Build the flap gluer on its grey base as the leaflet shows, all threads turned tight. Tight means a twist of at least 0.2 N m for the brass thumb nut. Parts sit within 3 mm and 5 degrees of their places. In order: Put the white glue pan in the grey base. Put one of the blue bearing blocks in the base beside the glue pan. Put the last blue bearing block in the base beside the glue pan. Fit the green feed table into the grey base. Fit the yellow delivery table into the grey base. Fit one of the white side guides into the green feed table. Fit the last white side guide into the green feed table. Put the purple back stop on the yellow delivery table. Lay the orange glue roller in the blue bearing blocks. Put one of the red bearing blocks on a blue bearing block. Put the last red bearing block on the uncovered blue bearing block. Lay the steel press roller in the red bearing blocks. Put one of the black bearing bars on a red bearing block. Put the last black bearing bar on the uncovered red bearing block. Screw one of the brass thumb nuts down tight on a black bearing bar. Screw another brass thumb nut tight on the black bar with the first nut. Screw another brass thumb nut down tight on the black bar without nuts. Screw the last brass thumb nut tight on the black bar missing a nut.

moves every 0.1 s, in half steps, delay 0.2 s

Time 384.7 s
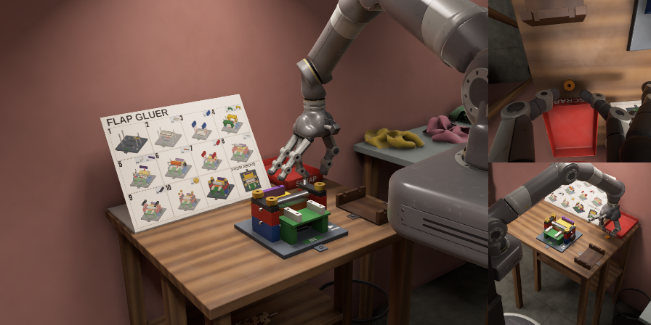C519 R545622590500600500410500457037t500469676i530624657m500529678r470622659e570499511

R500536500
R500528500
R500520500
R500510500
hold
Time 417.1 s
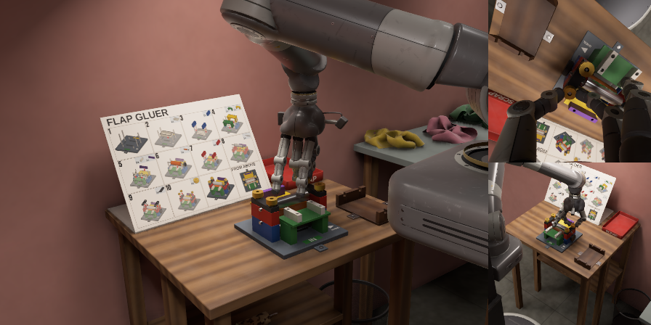C519 R532606541500600500452500412018t500479675i530599675m500520677r470599675e506503451

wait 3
R501500497
hold
hold
R502500499500498500500t500507497m500489496
R502498499500494500500t500501500m500499500
R502498499500480500500t500499500m500501500
R502498499500460500500t500498500m500503500
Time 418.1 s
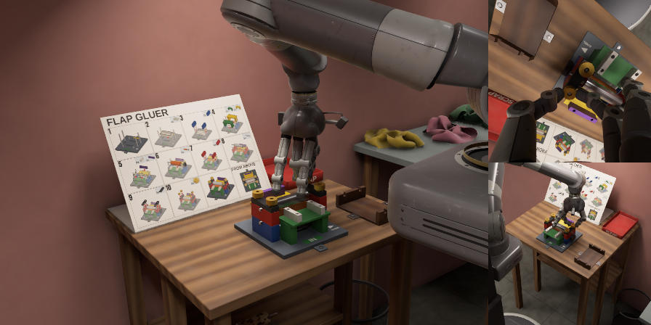C519 R532606540500600500454500411020t500477675i530599675m500521678r470599675e506502451

R502498499500430500500t500497500
R502498499500404500500m500502500
R499500498500392500500m500501500
R500500500500390500500
R500498500500392500500i500503498r500503498
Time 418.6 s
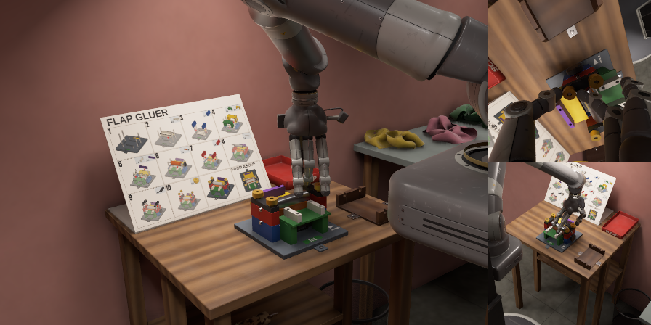C519 R532606540500600500526500403026t500474676i530599675m500524678r470599675e513491455

R500498500500392500500t500499500i500514491m500501500r500514491
R500504500500392500500i500519488r500519488
R500506500500390500500i500516489r500516489
R500504500500390500500i500510492r500510492
R500502500500392500500
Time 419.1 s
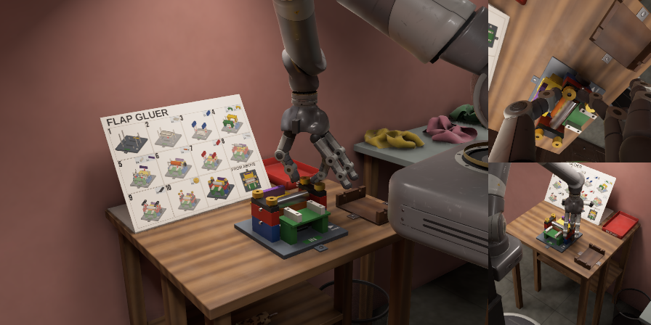C519 R532607540500600500597500476027t500473676i530617664m500524677r470617664e524479462

R500500500500392500500i500504496r500504497
R500498500500392500500i500503497r500503497
R500500500500392500500i500503498r500502498e541478521
R500500500498394501500r500501499
R500498500498406501500r500503497
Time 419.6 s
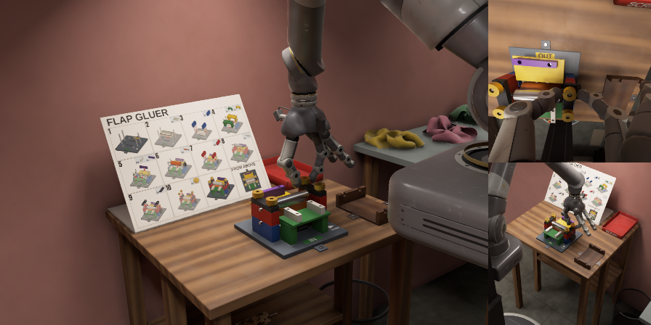C519 R532607540501600500569499573028t500473676i530624658m500524678r470621660e536471468

R500498500500426500500
R500500500500458500500t500499500r500505496
hold
R502500499500500500500i500500499r500504496
Rr500501499
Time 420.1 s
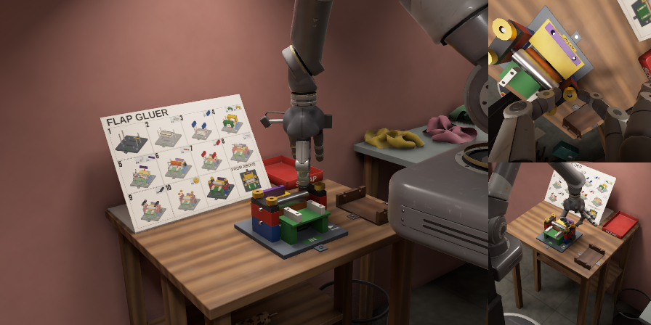C519 R532607540500600500519500598029t500473676i530624657m500524678r470624658e543468471

R500500500t500504500m500497500
R500500500500506500500t500505500m500496500
R500500500500514500500t500505500
R500500500500520500500t500505500m500500501
R500500500500528500500t500502500m500501500
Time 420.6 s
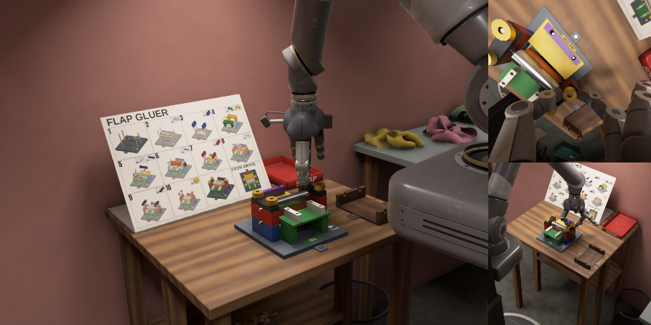C519 R532607540500600500524500597023t500476676i530619662m500522678r470625657e542468471

R500500500500542500500t500507497i500504497m500488496r500497503
R500500500500556500500t500515494i500501500m500476490r500493506
R500500500500566500500t500521491i500496503m500468485r500493506
R500500500500574500500i500491507r500492506e465516482
R500500500500576500500t500521491i500492506r500492506
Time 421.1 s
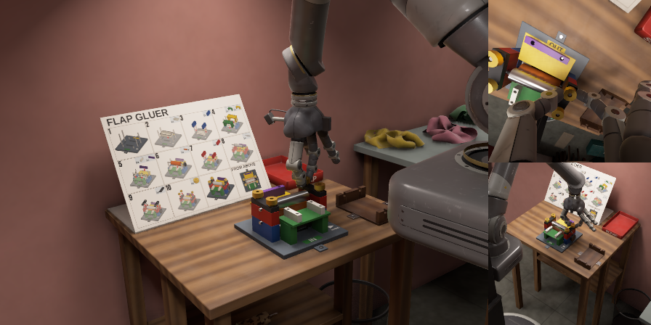C519 R532607540500600500564500577019t500478676i530619662m500521677r470619662e537470469

R500498500500578500500i500496503m500469486r500492506
R499498503503576501500i500498501r500492505
R498498508502572499500r500492505
R500498509500566500500r500493504
R500500504500558500500i500496502r500492504
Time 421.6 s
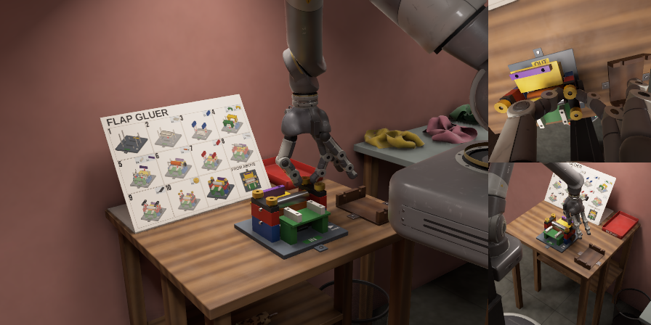C519 R532607540500600500599500515018t500479675i530608670m500520677r470607670e528475464

R501500502500544500500i500494503
R501502497500532500500i500494503m500468485r500494503
R502502495500518500500i500494503r500494503
Ri500494503
hold
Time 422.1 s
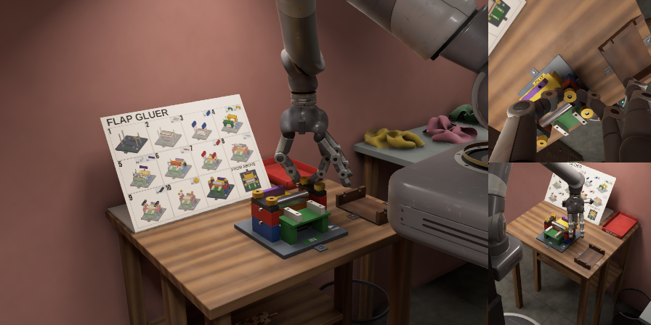C519 R532607541501600501598499479019t500479675i530601673m500521678r470597675e524479461

Ri500496502m500468484r500499500
Rt500516494i500498501m500475489
R499500494t500505498i500501500m500491497
R500498491t500499500i500502499m500501500r500501500
Rt500498500m500502500
R499498494t500497500m500503500
R501498497t500497500m500504500
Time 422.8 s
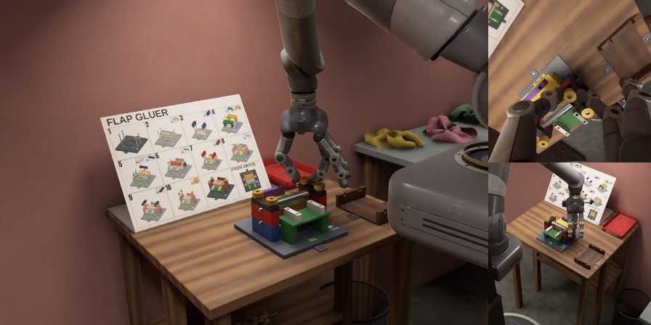C519 R532607541501600501598499478023t500476676i530598675m500522679r470595676e524479461

R500494500t500488500i500513492m500511500r500514492
R503478501t500481500i500516490m500518500r500520488
R504456498t500475500i500516490m500523500r500520487
R508430486t500477500i500513491m500522500r500515490
R513412470i500511492r500510492
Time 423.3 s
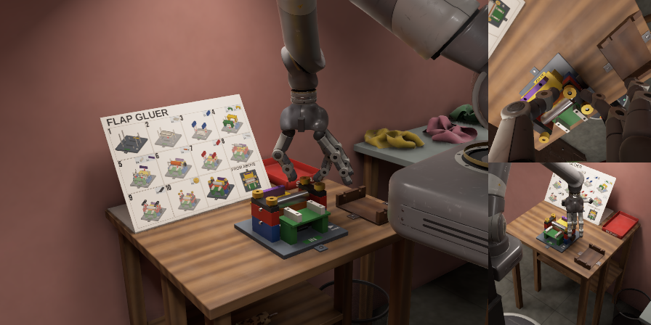C519 R532603540501600500598500478052t500462676i530611668m500537679r470610668e526475459

R524406448m500507499r500507495
R533410432i500504496e551432422
R533422432t500498500i500502498e553440426
R529436441497500499500r500501499e553450439
R519454460e541466457
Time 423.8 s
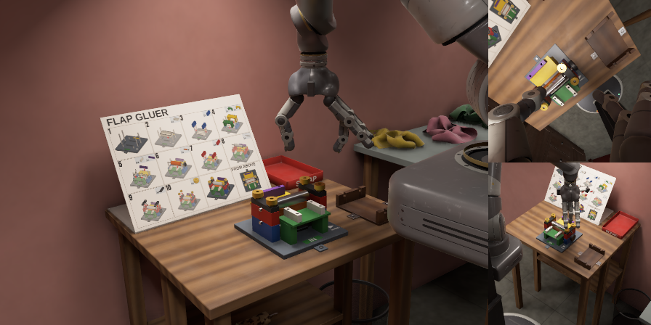C519 R538579528500600501598500478088t500444676i530623658m500555678r470624658e538457440

R511468478
R504484491
R501496497
R500500500
hold
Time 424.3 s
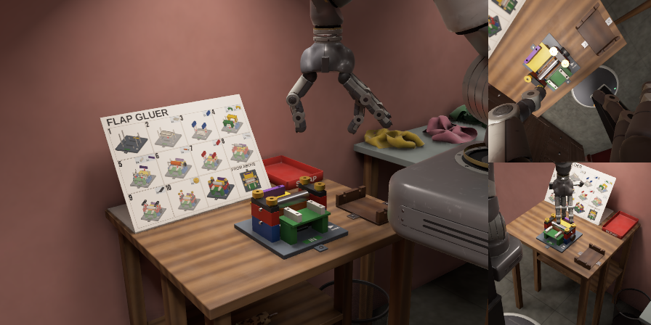C519 R542570520500600500598500478089t500443676i530625657m500555678r470624657e545452434

hold
hold
R498500501
hold
hold
hold
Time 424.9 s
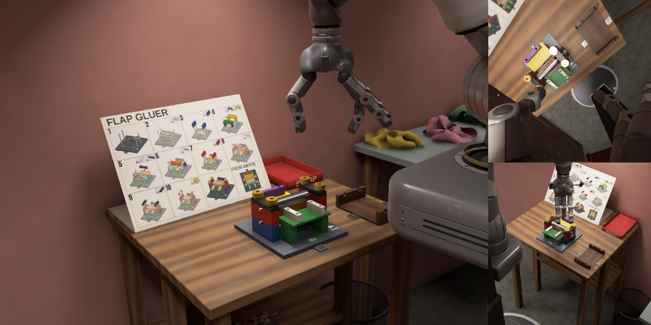C519 R542570520500600500598500478089t500443676i530625657m500555678r470624657e545452434

hold
hold
hold
hold
hold
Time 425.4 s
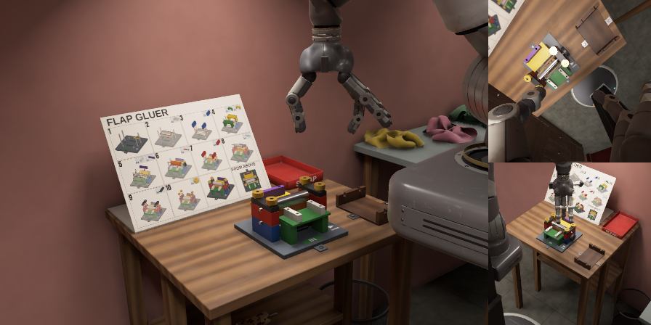C519 R542570520500600500598500478089t500443676i530625657m500555678r470624657e545452434

hold
hold
hold
hold
hold
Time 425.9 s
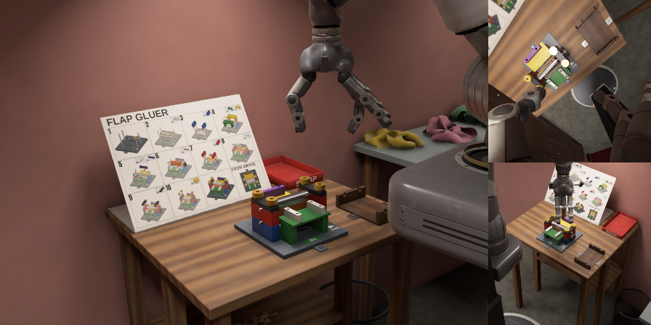C519 R542570520500600500598500478089t500443676i530625657m500555678r470624657e545452434

done
